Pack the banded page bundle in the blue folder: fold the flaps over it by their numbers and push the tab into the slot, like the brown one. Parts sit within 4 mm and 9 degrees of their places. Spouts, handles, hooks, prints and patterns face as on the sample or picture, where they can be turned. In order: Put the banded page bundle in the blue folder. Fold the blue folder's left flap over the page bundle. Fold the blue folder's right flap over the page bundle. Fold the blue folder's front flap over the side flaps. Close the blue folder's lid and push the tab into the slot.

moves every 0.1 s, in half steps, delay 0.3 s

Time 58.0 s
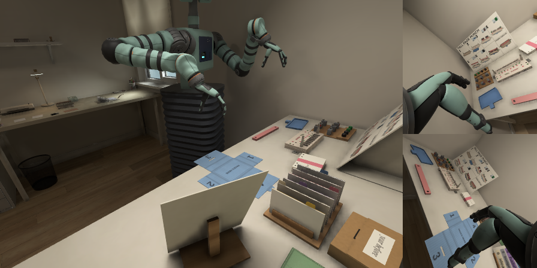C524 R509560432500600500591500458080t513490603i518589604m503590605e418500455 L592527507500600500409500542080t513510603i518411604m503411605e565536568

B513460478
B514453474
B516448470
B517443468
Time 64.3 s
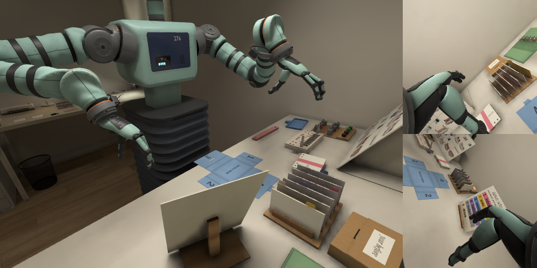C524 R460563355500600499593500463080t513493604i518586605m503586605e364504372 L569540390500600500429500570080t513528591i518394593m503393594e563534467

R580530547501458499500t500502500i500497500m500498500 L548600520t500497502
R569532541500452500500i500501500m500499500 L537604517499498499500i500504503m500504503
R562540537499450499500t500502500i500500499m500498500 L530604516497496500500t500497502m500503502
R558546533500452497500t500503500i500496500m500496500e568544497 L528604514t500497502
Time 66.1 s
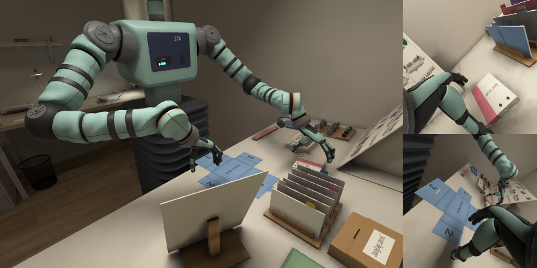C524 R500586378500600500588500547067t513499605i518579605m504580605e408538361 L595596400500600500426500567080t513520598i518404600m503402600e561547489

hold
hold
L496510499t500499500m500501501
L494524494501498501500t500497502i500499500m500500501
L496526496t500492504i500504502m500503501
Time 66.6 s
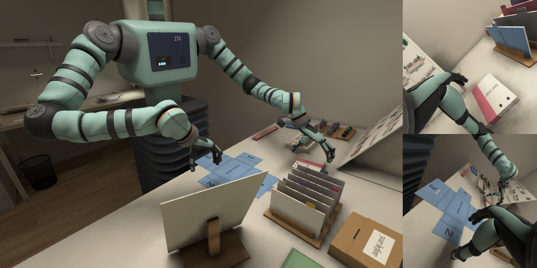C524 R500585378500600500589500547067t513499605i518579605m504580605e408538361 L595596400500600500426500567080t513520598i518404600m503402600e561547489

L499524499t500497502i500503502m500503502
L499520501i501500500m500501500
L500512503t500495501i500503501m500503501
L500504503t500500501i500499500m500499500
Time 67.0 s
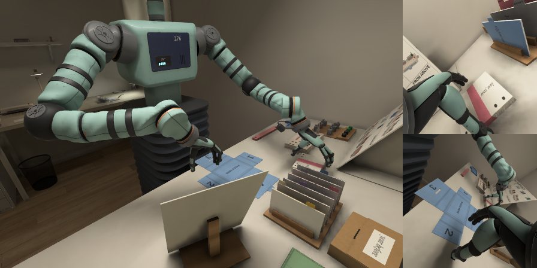C524 R500585378500600500589500547067t513499605i518579605m504580605e408538361 L595600399499600500425499566080t513517600i518404600m503403601e560548487

Lt500494502i500505502m500503501
Lt500502499i500499500m500500501
Lt500494502i500502501m500502501
Lt500488503i500506502m500504501
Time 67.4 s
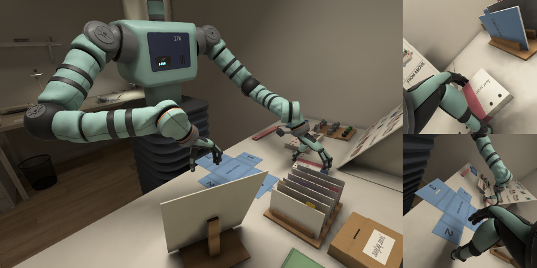C524 R500585378500600500589500547067t513499605i518579605m504580605e408538361 L595604399500600500425499566080t513513601i518407601m503406602e559549486

Lt500498502i500503502m500504502
Lt500496501i500506503m500509502
Lt500508497i500496498m500510501
L499498501m500511501
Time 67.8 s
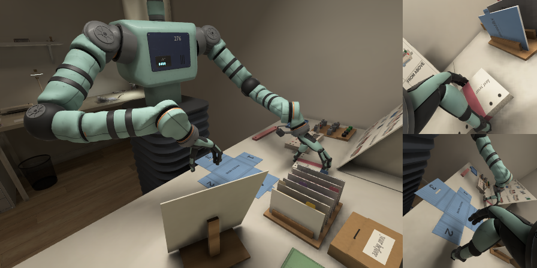C524 R500585378500600500589500547067t513499605i518579605m504580605e408538361 L595604399499600500425499566080t513506604i518411603m503409604e559549486

Lt500490502i500502501m500501500
Lt500478504i500510504m500502501
Lt501469504i499517505m500505501
Li499516504m500512501
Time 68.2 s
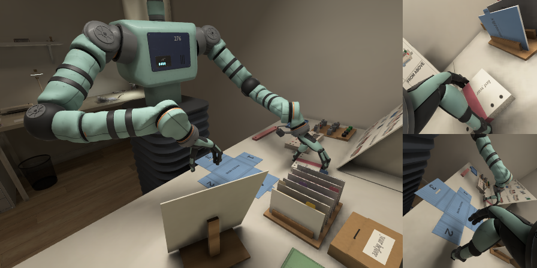C524 R500585378500600500589500547067t513499605i518579605m504580605e408538361 L595604399500600500425499566080t513512602i518409602m503418605e559549486

Lm500513500
hold
hold
Lt500474501
hold
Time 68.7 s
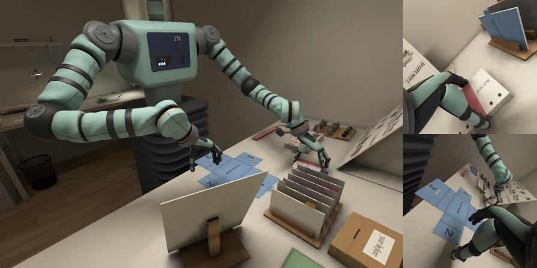C524 R500585378500600500589500547067t513499605i518579605m504580605e408538361 L595604399500600500425499566079t513506604i518413605m503415606e559549486

L499498501500502500500
L499490501500510500500
L500480503500520500500
L499470501499530499500e528476517
L494462503499538499500
L486460503500546500500
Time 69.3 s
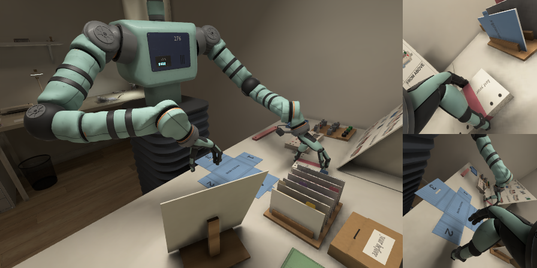C524 R500585378500600500589500547067t513499605i518579605m504580605e408538361 L595603399499600500427499569079t513506604i517413605m503416606e560548487

L479464501501552501500
L469472503500556500500
L459478504499556501500
L452484503500556503500
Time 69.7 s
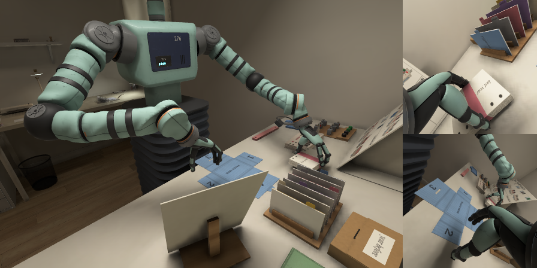C524 R500585378500600500589500547067t513499605i518579605m504580605e408538361 L593597399500600500449500586079t512506604i518413605m503416606e566543491

L448488501500556500500
L446490503500556500500
L445492504501556501500
L446492503500556503500
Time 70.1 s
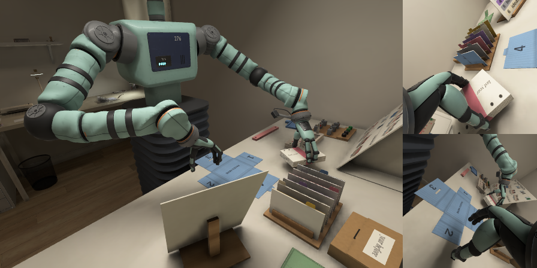C524 R500585378500600500589500547067t513499605i518579605m504580605e408538361 L585593400500600500490500599079t512506604i518413605m503416606e570538494

L446490503499556501500
L445490504500556500500
L445492504501556501500
L446494503501556501500
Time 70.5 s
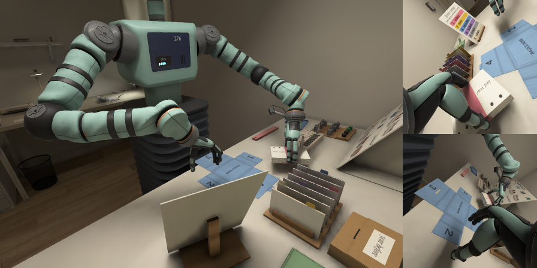C524 R500585378500600500589500547067t513499605i518579605m504580605e408538361 L574592400500600500532500595079t512506604i518413605m503416606e571536492

L448494501500556500500
L448496501500554500500
L448498504500554500500
L450500504501556501500
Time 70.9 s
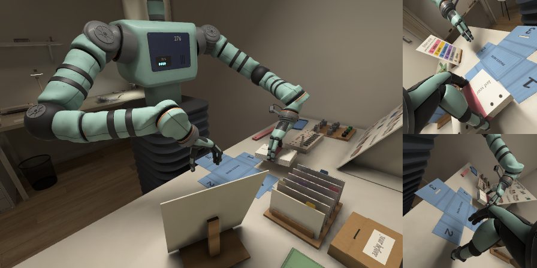C524 R500585378500600500589500547067t513499605i518579605m504580605e408538361 L562591401500600500568499573079t512506604i518413605m503416606e570536487

L449500503501556501500
L449498503500554500500
L450500504500554500500
L452500503500554500500
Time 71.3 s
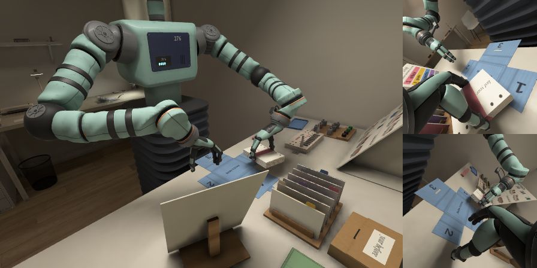C524 R500585378500600500589500547067t513499605i518579605m504580605e408538361 L551591401500600500592500538079t512506604i518413605m503416606e568536478

L452500503500554500500
L450500504500554500500
L450500504500554500500
L456506504500554500500t500475502
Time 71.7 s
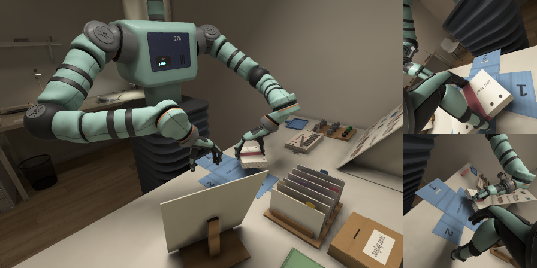C524 R500585378500600500589500547067t513499605i518579605m504580605e408538361 L540592401500600500600500497079t512506604i518413605m503416606e563535468

L465510504500554500500
L475514503500548500500
L484518501500540500500
L492518503500530500500
